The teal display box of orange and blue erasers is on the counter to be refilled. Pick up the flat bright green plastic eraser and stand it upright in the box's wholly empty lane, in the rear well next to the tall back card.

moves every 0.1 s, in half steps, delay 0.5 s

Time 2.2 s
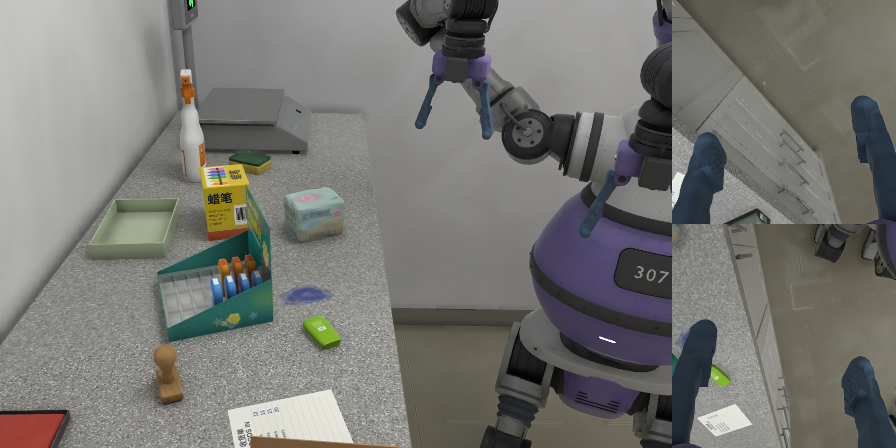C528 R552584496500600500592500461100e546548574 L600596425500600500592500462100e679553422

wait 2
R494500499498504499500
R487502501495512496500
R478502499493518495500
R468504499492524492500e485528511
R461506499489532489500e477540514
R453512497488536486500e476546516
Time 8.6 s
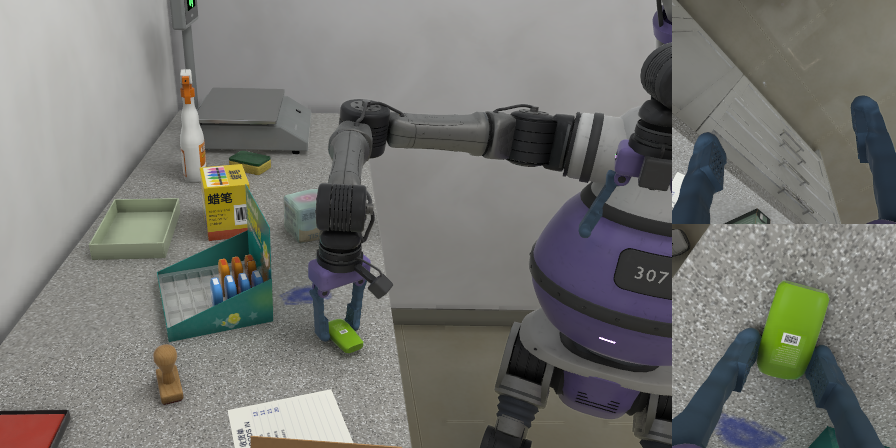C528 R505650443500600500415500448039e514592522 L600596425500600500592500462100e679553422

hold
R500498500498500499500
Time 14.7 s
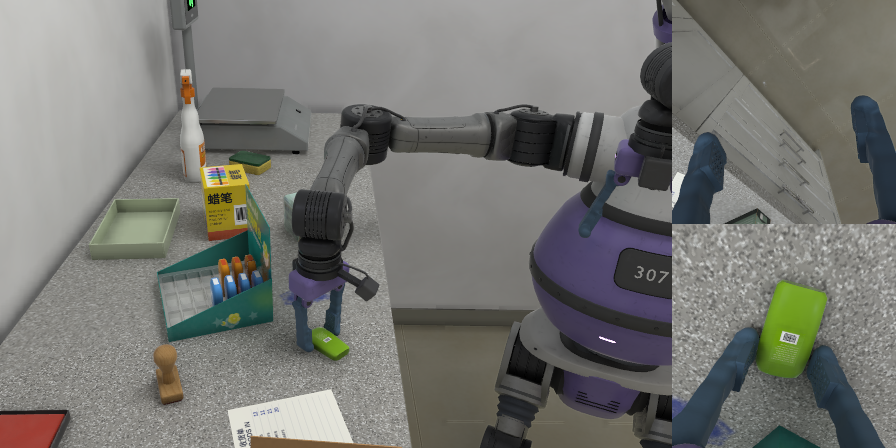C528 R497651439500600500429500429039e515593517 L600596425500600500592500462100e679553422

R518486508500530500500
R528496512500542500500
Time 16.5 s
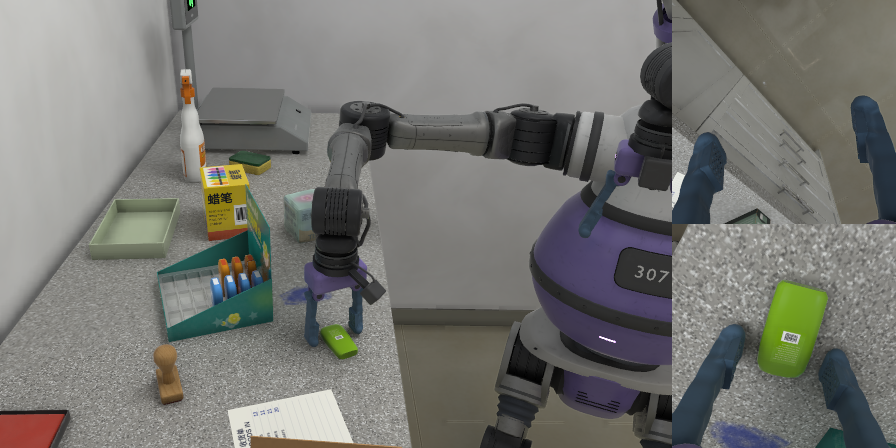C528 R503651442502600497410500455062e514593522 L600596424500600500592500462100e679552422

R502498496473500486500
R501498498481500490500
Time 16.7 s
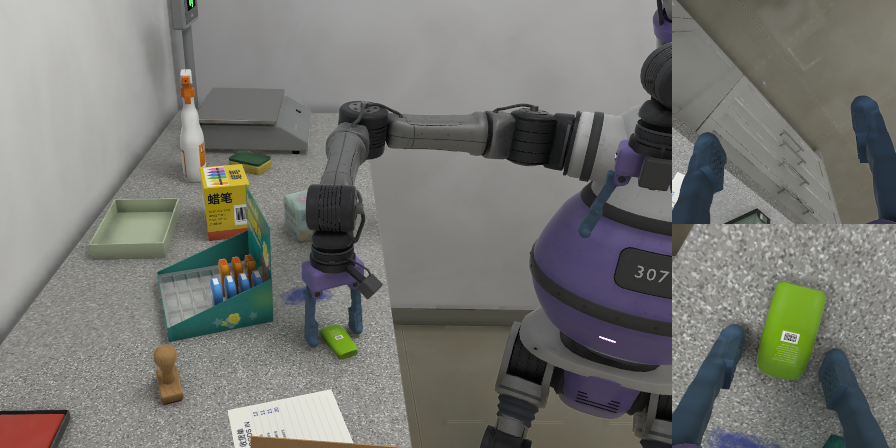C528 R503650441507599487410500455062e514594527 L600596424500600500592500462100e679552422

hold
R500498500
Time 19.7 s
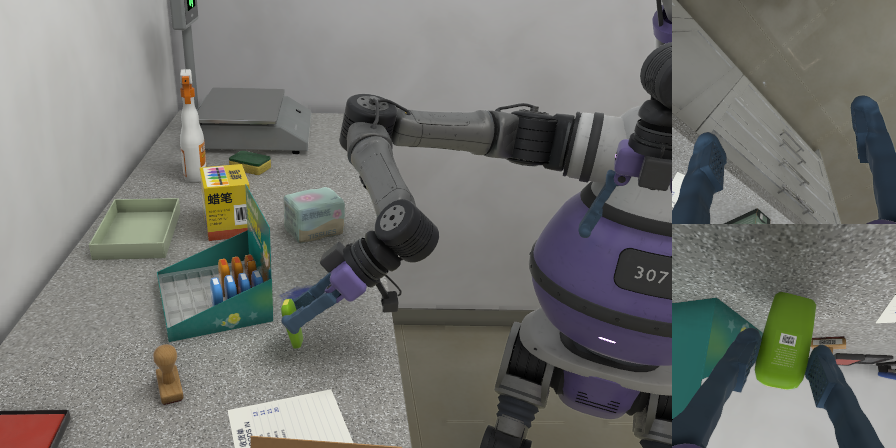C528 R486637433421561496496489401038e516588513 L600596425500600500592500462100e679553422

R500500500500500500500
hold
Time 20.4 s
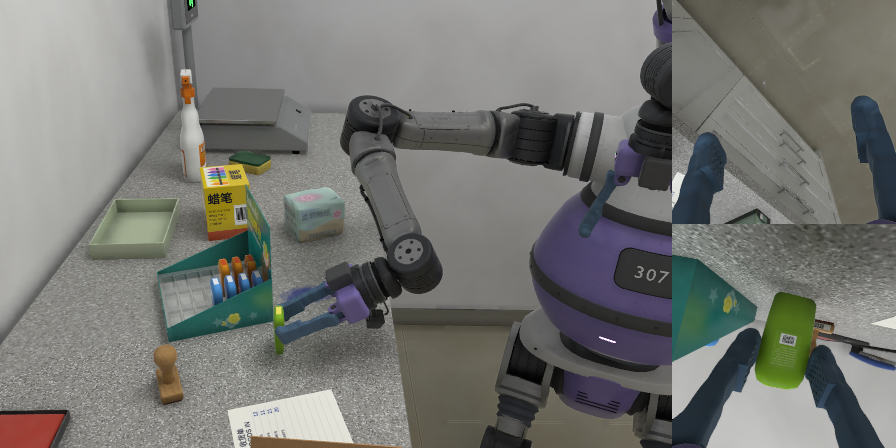C528 R483638431411546491510500401038e517588511 L600596425500600500592500462100e679553422

R500506500
R500502500500500500524
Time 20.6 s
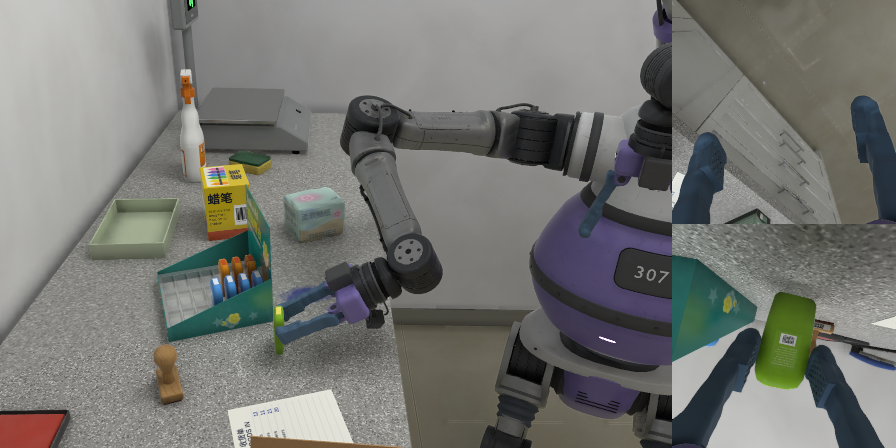C528 R483639432412546491510500401038e517588511 L600596425500600500592500462100e679553422

hold
hold
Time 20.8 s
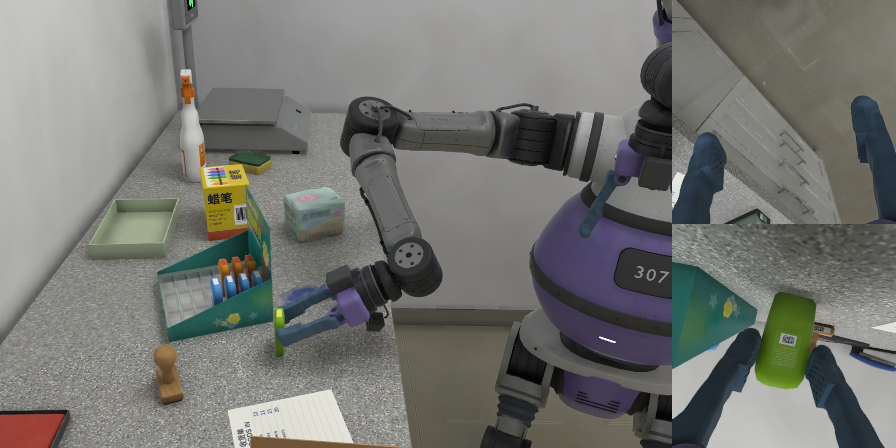C528 R483640432411545491510499401038e517589511 L600596425500600500592500462100e679553422

hold
R500498500499502497523
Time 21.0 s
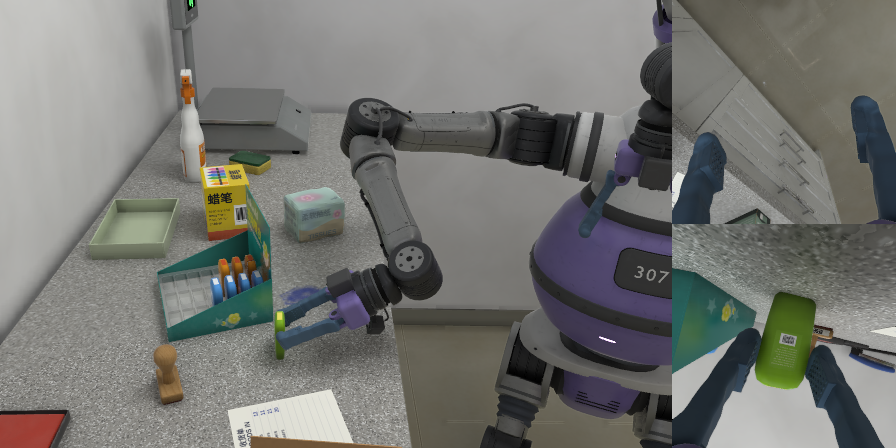C528 R483641432411545491510500401038e517589511 L600596425500600500592500462100e679553422

R502494501493514491500
R504488502484530480500
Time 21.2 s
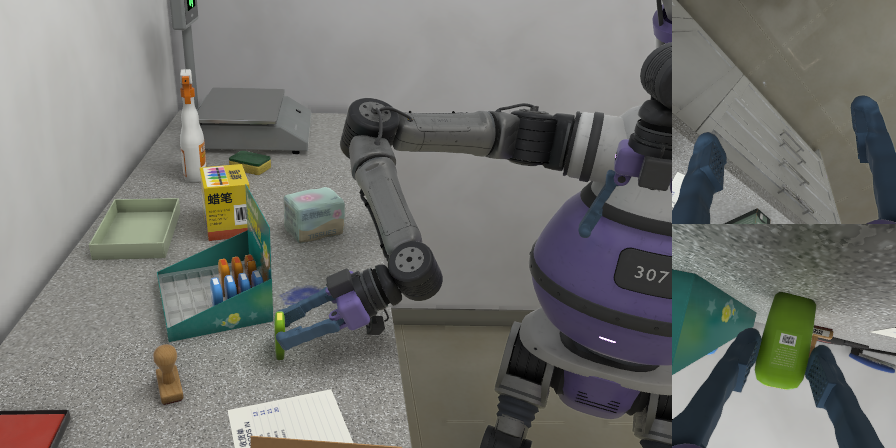C528 R483641432411545491510500401046e517589510 L600596425500600500592500462100e679553422

R501486503478544469500
R495484502473556460500
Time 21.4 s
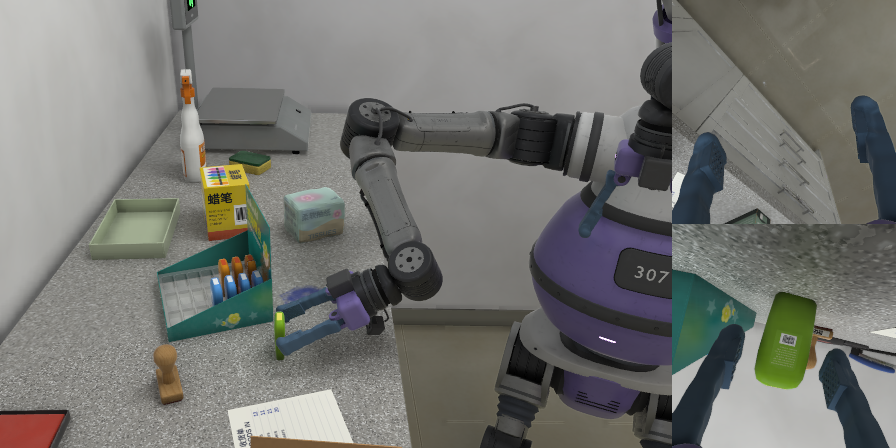C528 R483641432411545491510500401062e517589510 L600596425500600500592500462100e679553422

R496484500471562457500
R496486498469564456500
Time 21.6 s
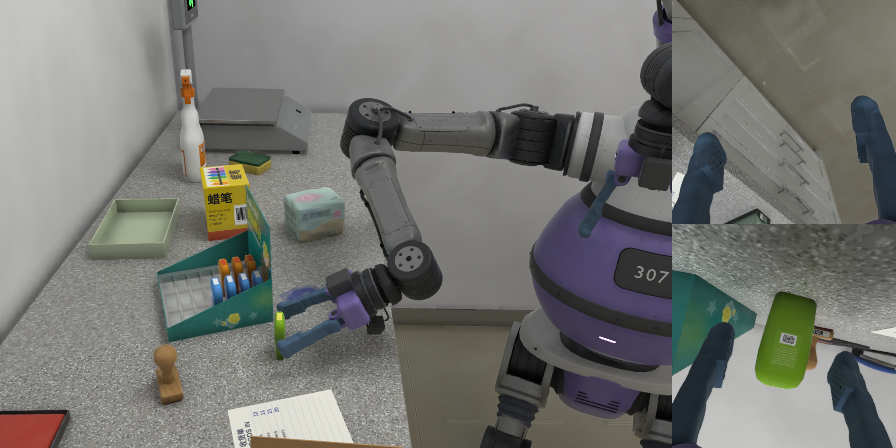C528 R483641432412546492508498400085e517589510 L600596425500600500592500462100e679553422

R496490498469564456500
R498492499469562456500
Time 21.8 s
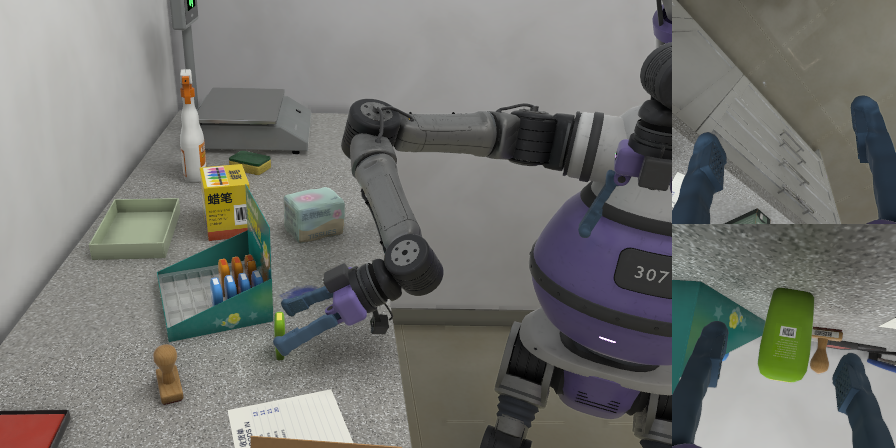C528 R483639432418557503488489401085e518589507 L600596425500600500592500462100e679553422

R500496500469562456500
R500500500469564456472
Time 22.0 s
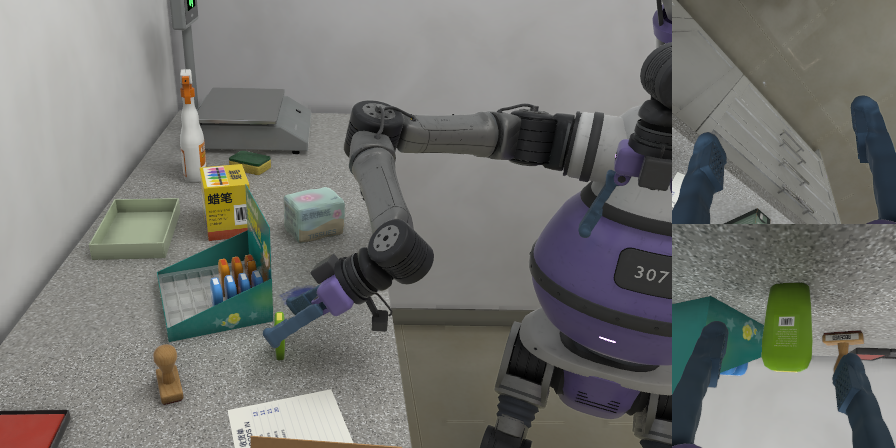C528 R483637432431571514463482409085e519588504 L600596425500600500592500462100e679553422

R500502500471560457500
R500502500473556462460
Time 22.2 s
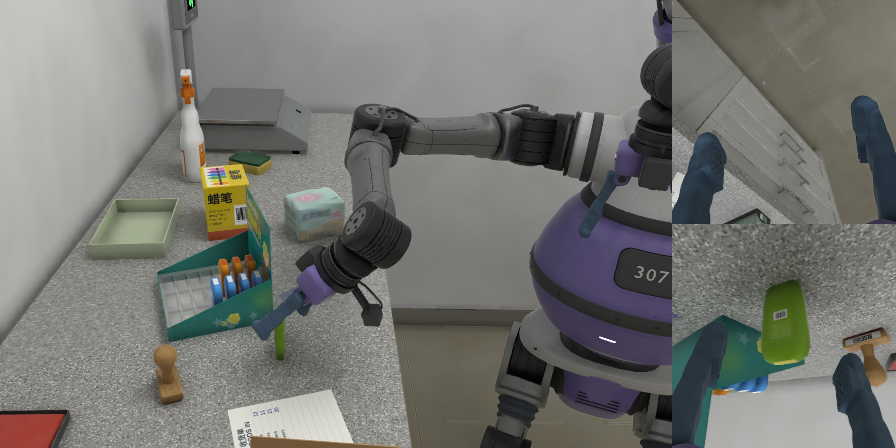C528 R482636432449584520438481424085e520588500 L600596425500600500592500462100e679553422

R498500499478544471460
R498500499485530478469
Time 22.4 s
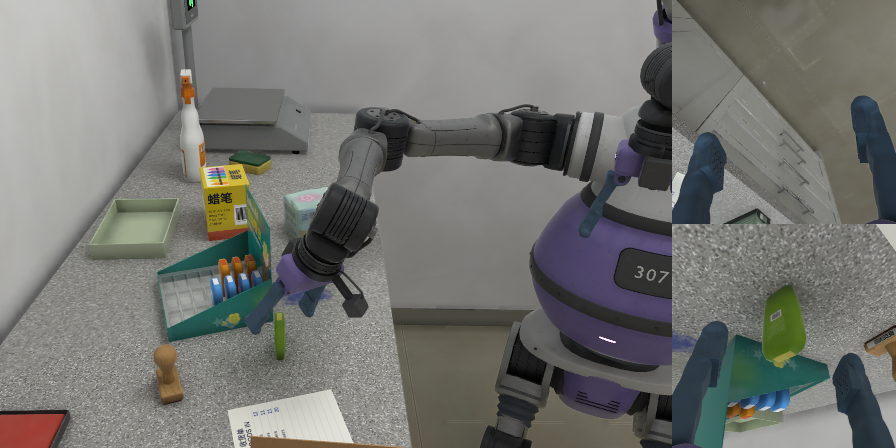C528 R482635432469593519419485444085e521589498 L600596425500600500592500462100e679553422

R500500500494516489500
hold
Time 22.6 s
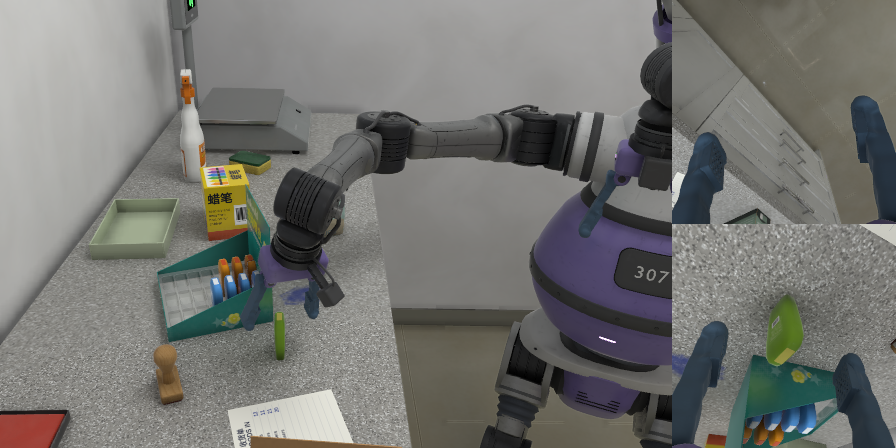C528 R483635432490599513406495466085e521590497 L600596425500600500592500462100e679553422

hold
hold
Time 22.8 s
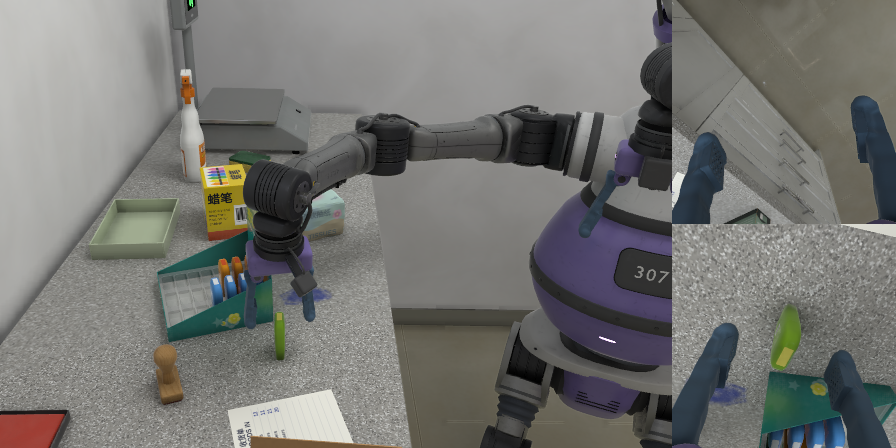C528 R482636432504600504401504484046e521591497 L600596425500600500592500462100e679553422

hold
R498506499499500502486
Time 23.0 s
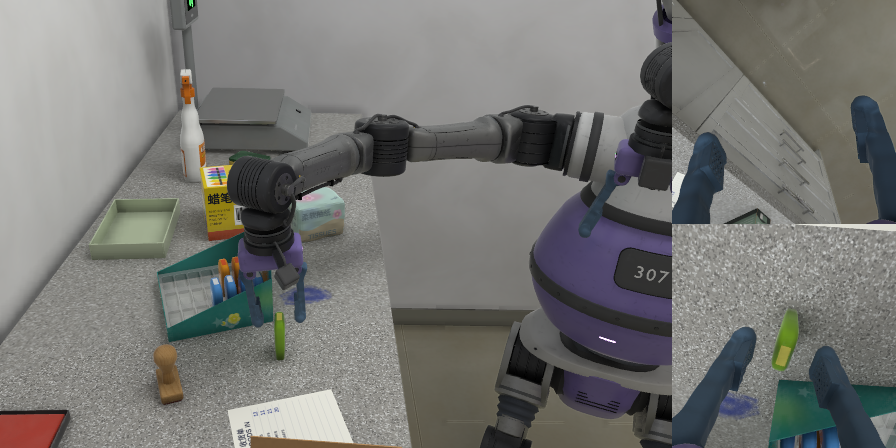C528 R482636432509600501401509491040e521591497 L600596425500600500592500462100e679553422

R500510500
R500510500
R500504500
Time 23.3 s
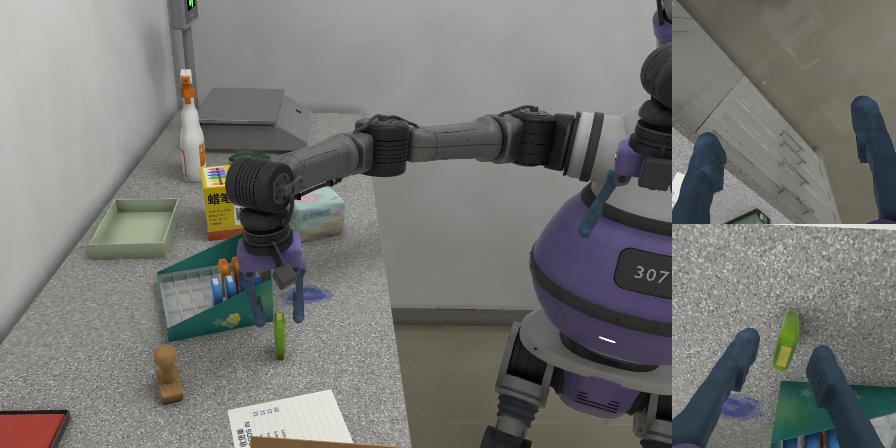C528 R482636432509600501401509491040e521591497 L600596425500600500592500462100e679553422

R500502500
hold
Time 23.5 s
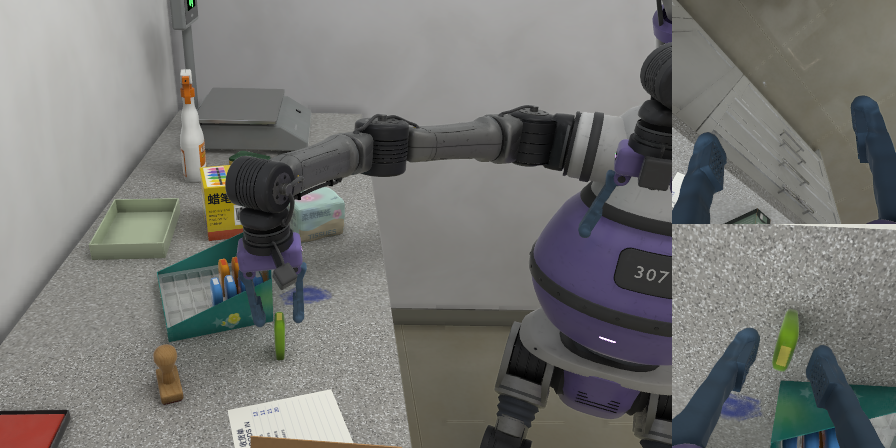C528 R482636431508600501401508491027e521591497 L600596425500600500592500462100e679553422

R500500500498500499485
hold
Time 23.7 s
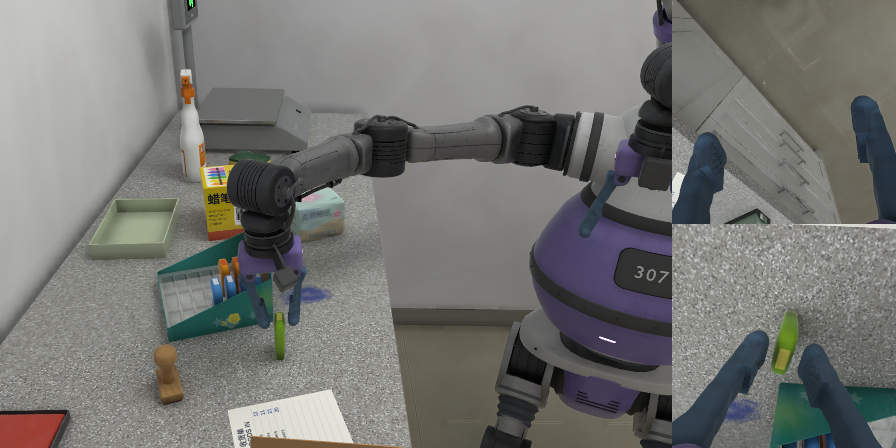C528 R482637432508600501401508491026e521592498 L600596425500600500592500462100e679553422

hold
hold
R500496500502500501495
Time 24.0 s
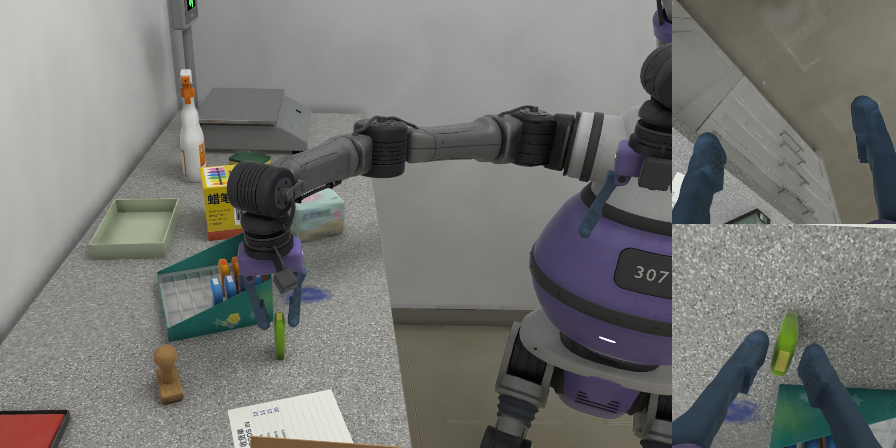C528 R482637432508600501401508491026e521592498 L600596425500600500592500462100e679553422

R500478500
R499458502500498500500
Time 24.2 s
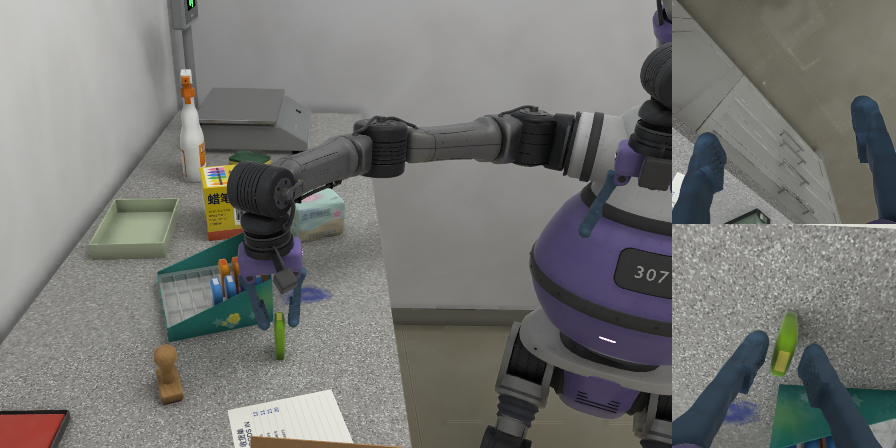C528 R482637432508600500401508490026e521592498 L600596425500600500592500462100e679553422

R489438511499490502500
R477426518499480506500
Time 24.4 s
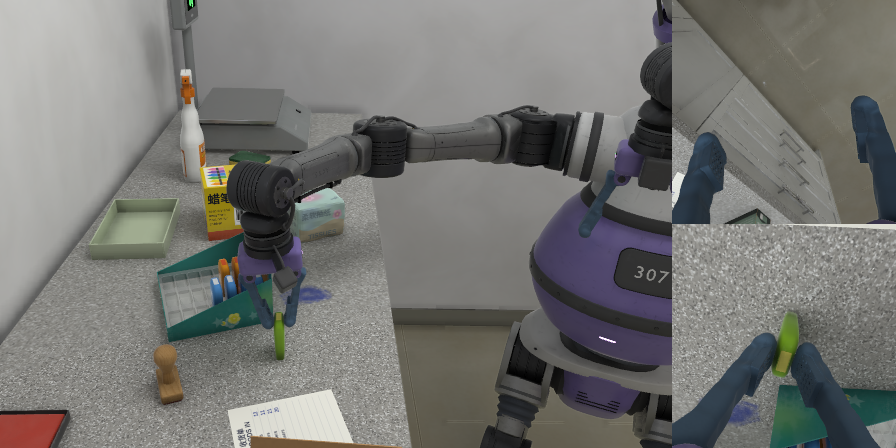C528 R482637432509600500401508490015e521592498 L600596425500600500592500462100e679553422

R467424527498474510500
R463432536498470510500
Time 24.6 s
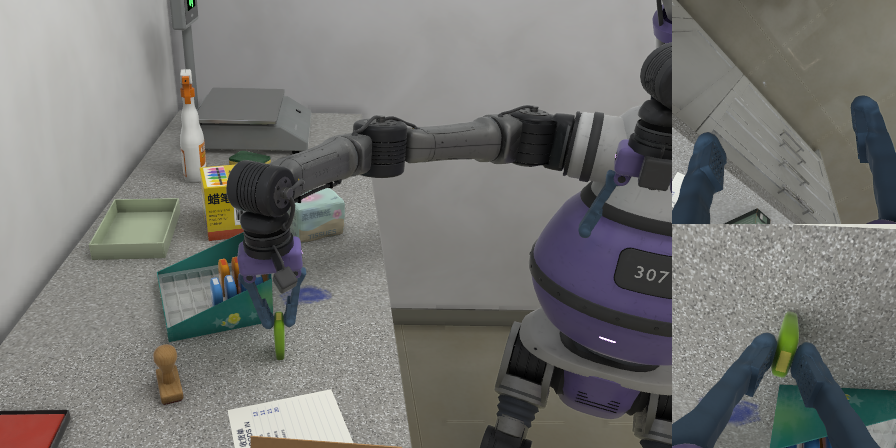C528 R482637432508600501401508491014e521592498 L600596425500600500592500462100e679553422

R458454552499476508500
R458476567500484504500
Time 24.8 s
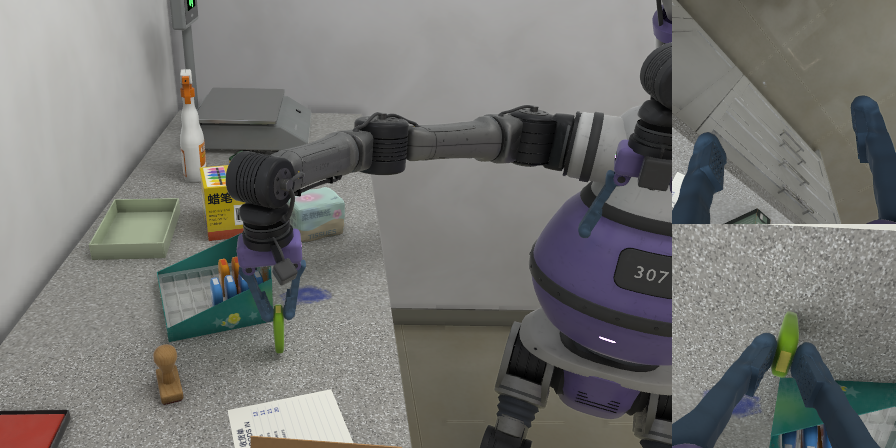C528 R482633432508600501401508490014e521590497 L600596424500600500592500462100e679553422

R461490577500492500500
R465496581501498498500
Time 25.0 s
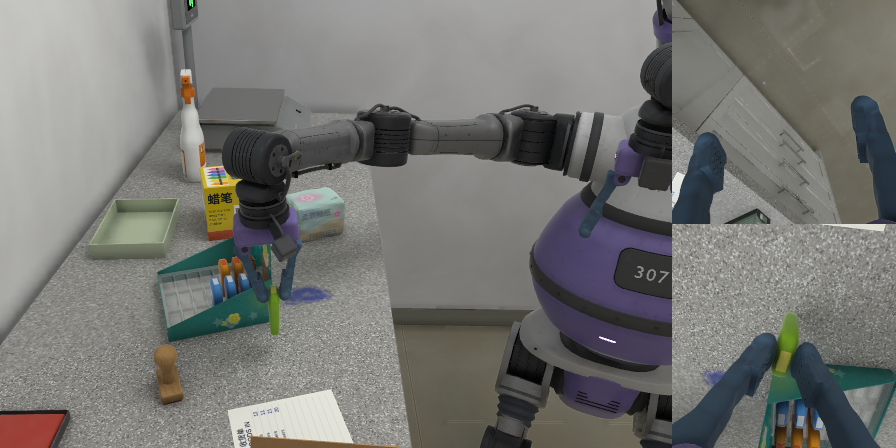C528 R479622434505600501402505480014e522584498 L600596425500600500592500462100e679553422

R467500582502500496500
R467500582502500496500
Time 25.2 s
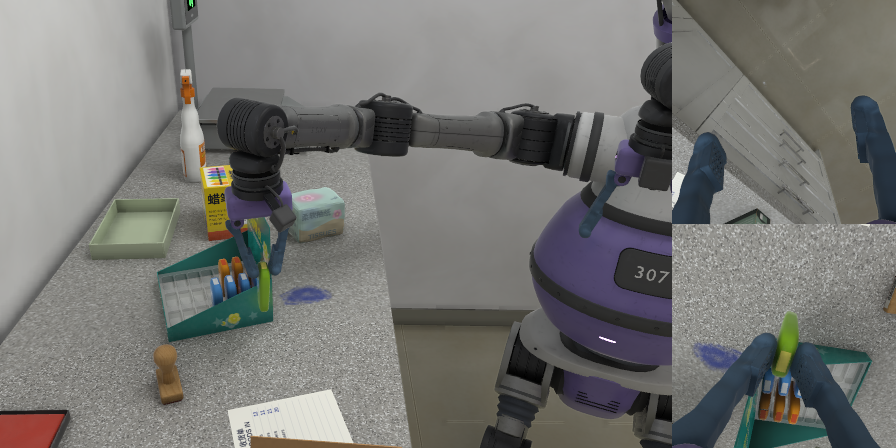C528 R475615439501600500405501469014e521581501 L600596425500600500592500462100e679553422

R467500582
R469502582502500496500
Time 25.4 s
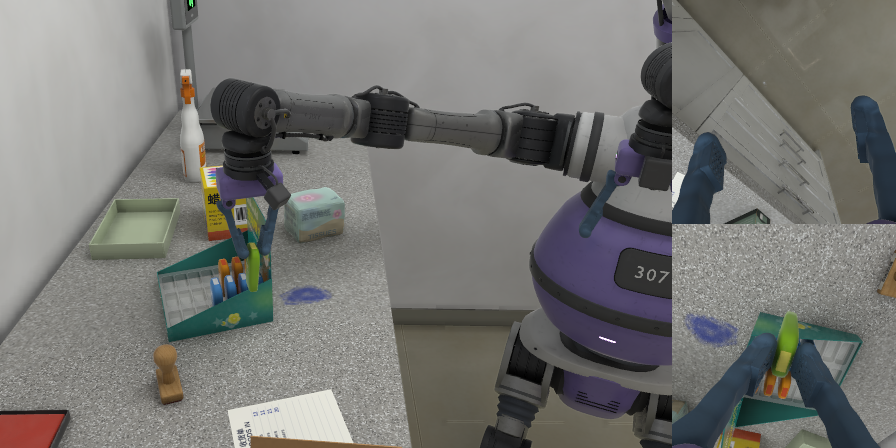C528 R470613447500600500407500464014e519582507 L600596425500600500592500462100e679553422

R472514575503500493500
R475530563506502492500
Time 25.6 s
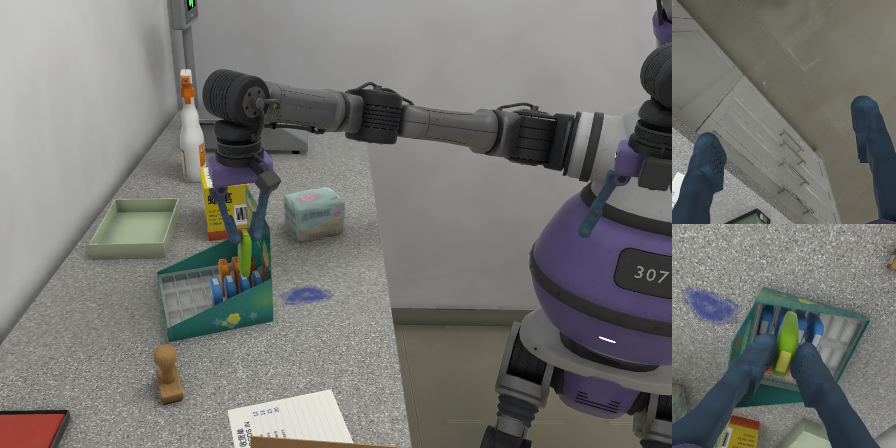C528 R466613456501600500407501464014e517582514 L600596425500600500592500462100e679553422

R487554540508500486500
R502570516507500483500
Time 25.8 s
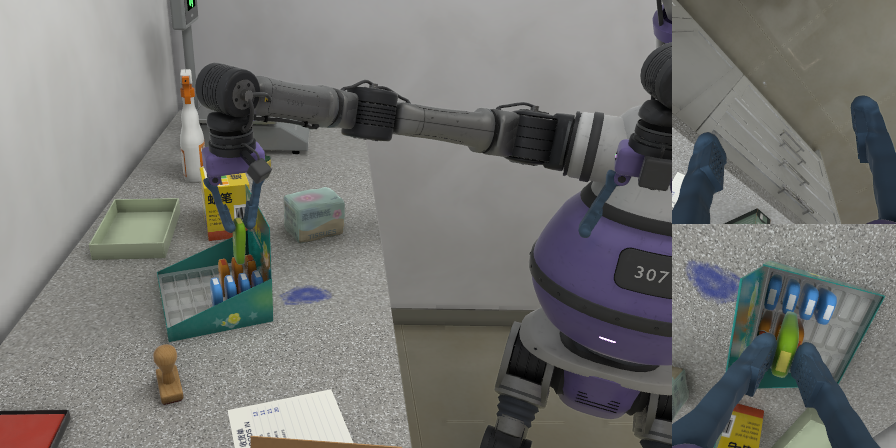C528 R462613465502600500407502464014e516583519 L600596424500600500592500462100e679553422

R509562504506500485500
R512544503504500491500
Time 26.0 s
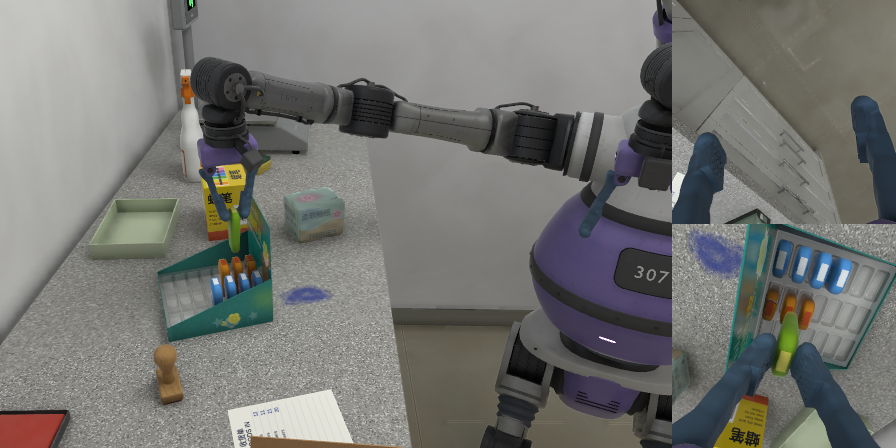C528 R459614475504600501407504464014e515584523 L600596425500600500592500462100e679553422

R510522502
hold
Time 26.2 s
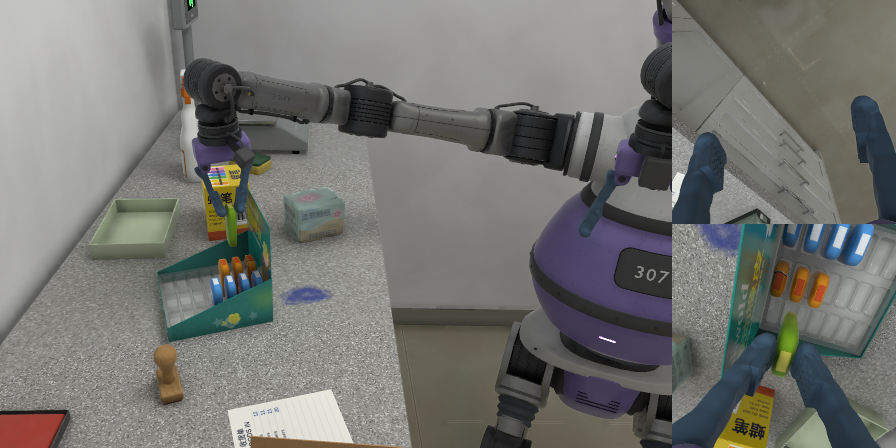C528 R456618481508600503407509465014e515585523 L600596425500600500592500462100e679553422

hold
hold
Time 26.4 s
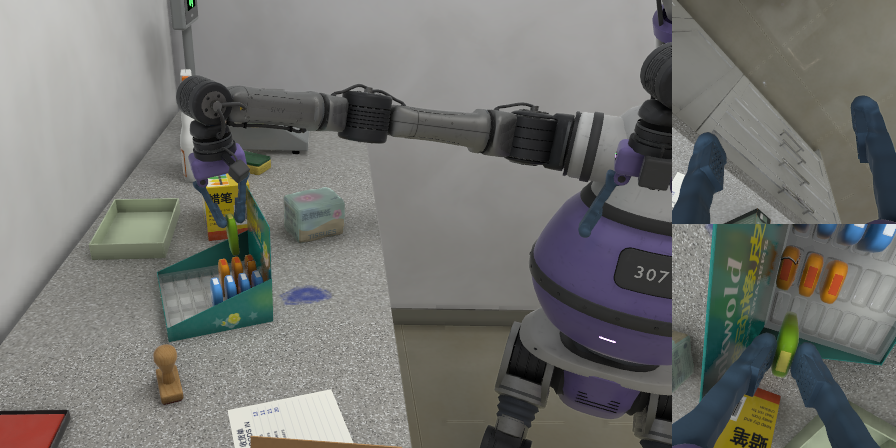C528 R457626482515599506408516465014e515588521 L600596425500600500592500462100e679553422

hold
R500500500501500498500
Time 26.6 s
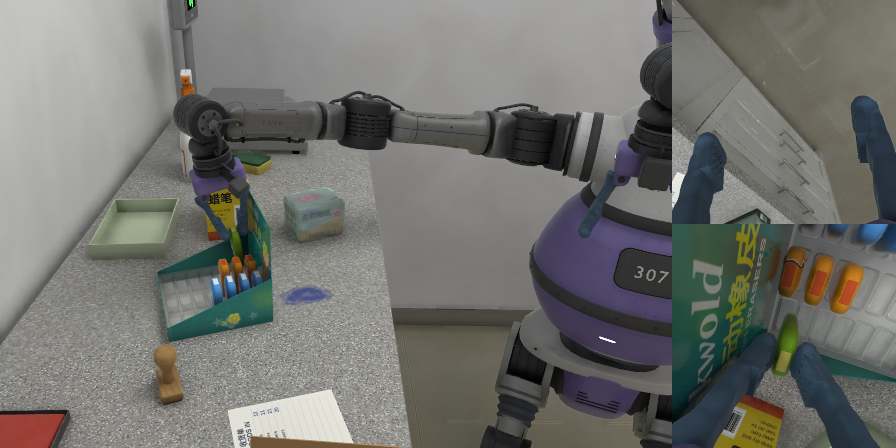C528 R458630482517598507408519465014e515589522 L600596424500600500592500462100e679553422

R502504501
R506508501502498496500
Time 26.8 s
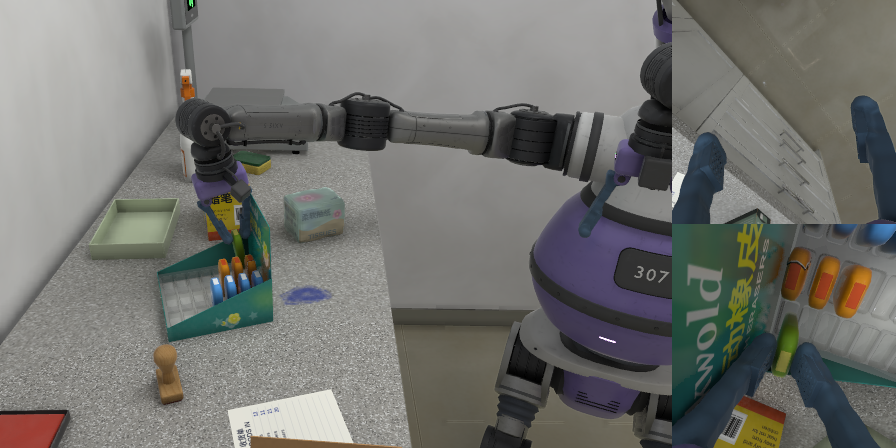C528 R459630482518598507408519465014e514590523 L600596425500600500592500462100e679553422

R506508502
R502506501
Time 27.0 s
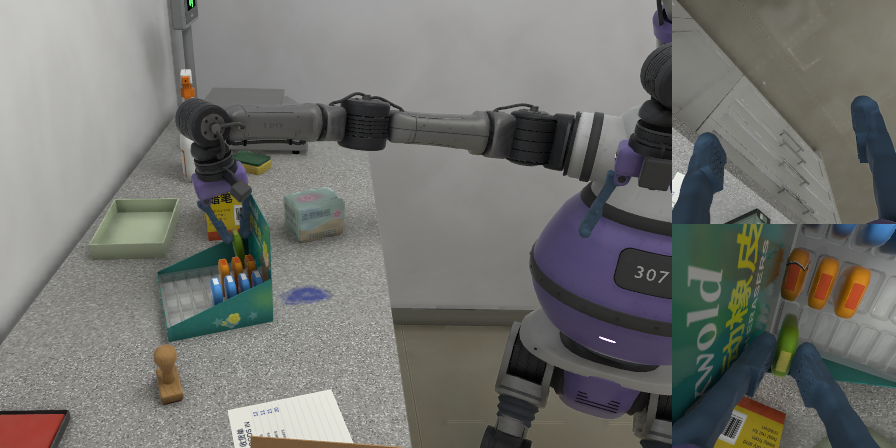C528 R459630482518598507408519465014e514590523 L600596424500600500592500462100e679553422

R500506500
R500506500
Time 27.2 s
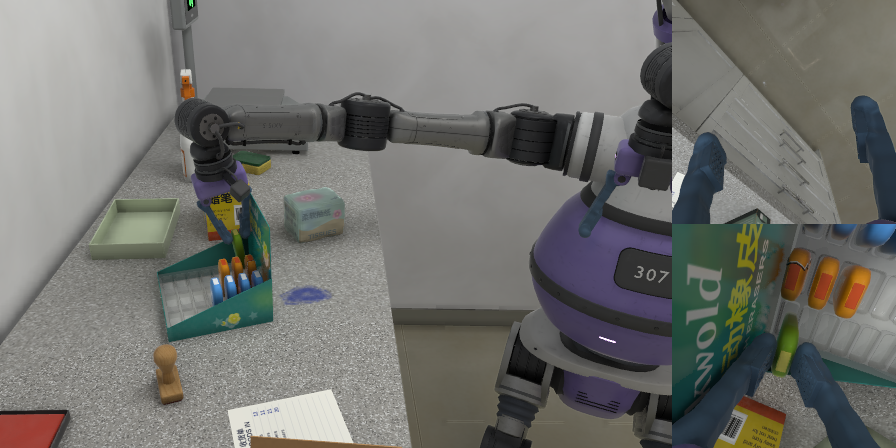C528 R459631482518598507408520465014e515590522 L600596424500600500592500462100e679553422

R500508500
R498508499
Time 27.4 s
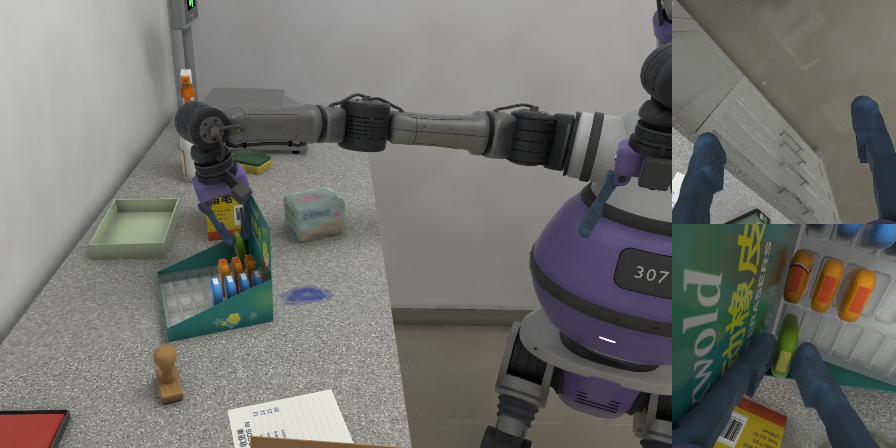C528 R460632483520598508409521464014e514590522 L600596425500600500592500462100e679553422

R498508499501500498500
R498508499
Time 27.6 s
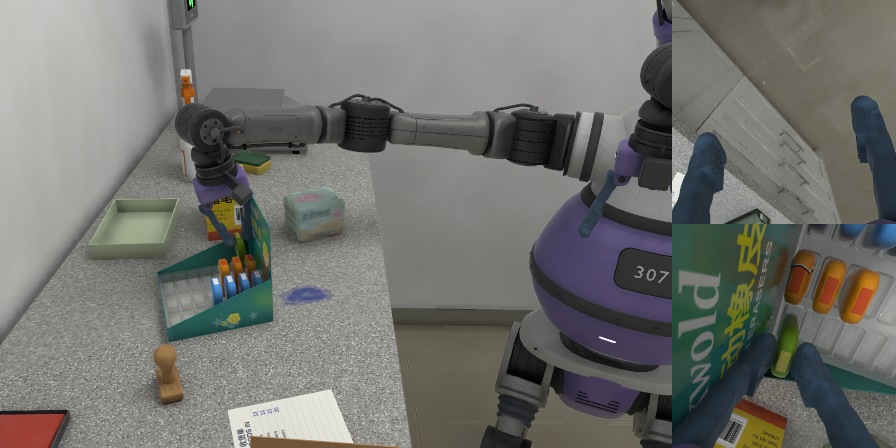C528 R459632483520598508409521465014e514590522 L600596425500600500592500462100e679553422

R498510499501500498500
R497512501
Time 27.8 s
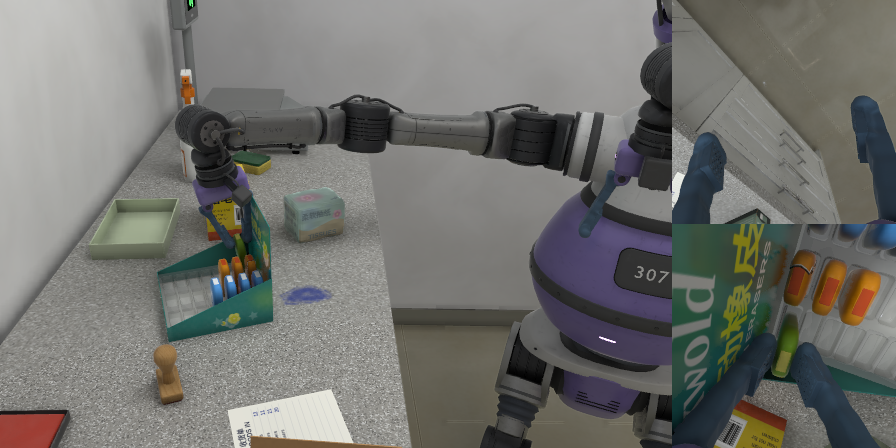C528 R460633483520598508409521464014e514591522 L600596425500600500592500462100e679553422

R500508500501500498500
hold
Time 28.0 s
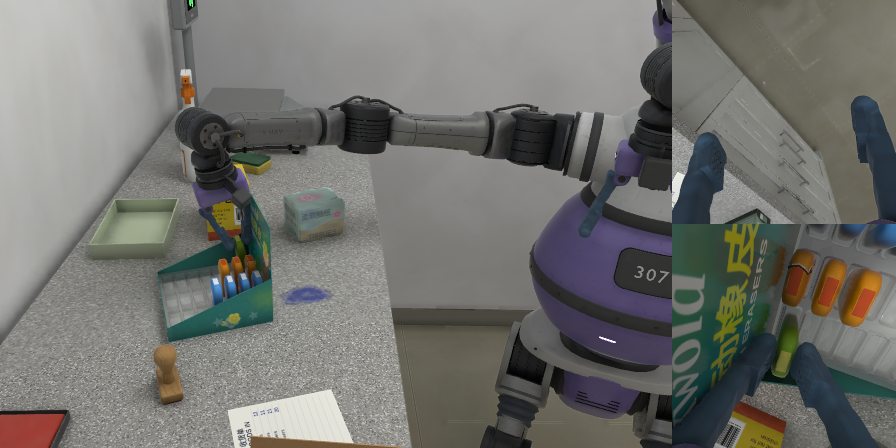C528 R459634483520598508409522465014e514591522 L600596425500600500592500462100e679553422

hold
R500500500500500500510
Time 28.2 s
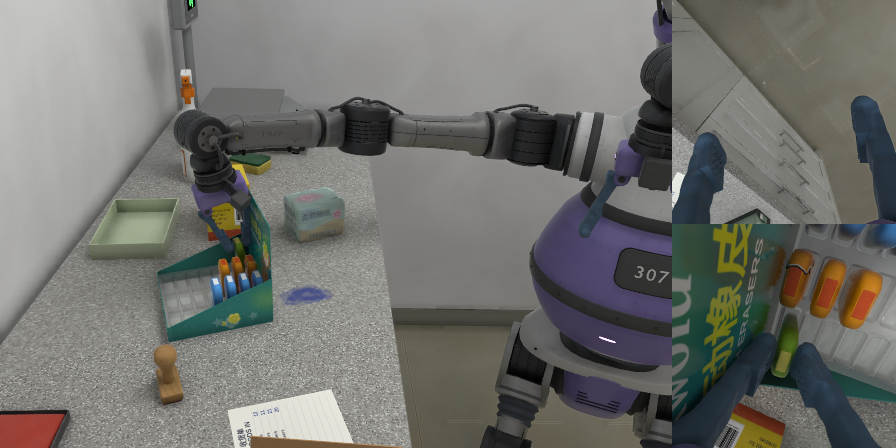C528 R459635482521597508409523465014e515591520 L600596425500600500592500462100e679553422

R500500500500500500503
hold
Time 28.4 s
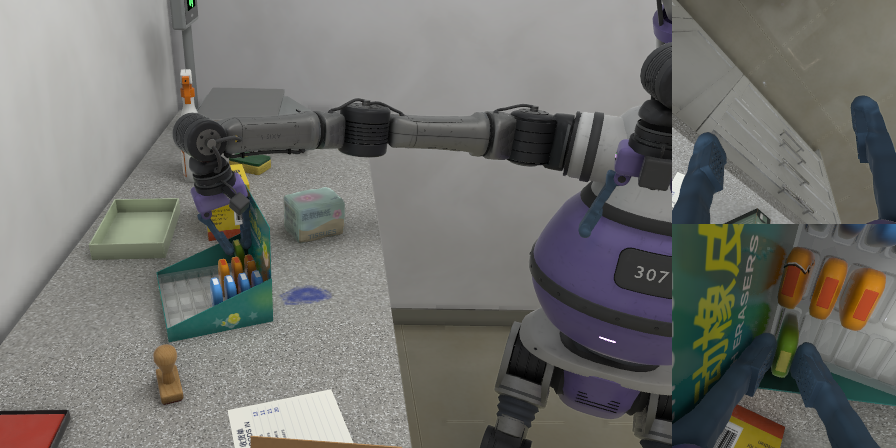C528 R459636483522597509409523465014e515592520 L600596425500600500592500462100e679553422

R500498500
R500494500
R502488501
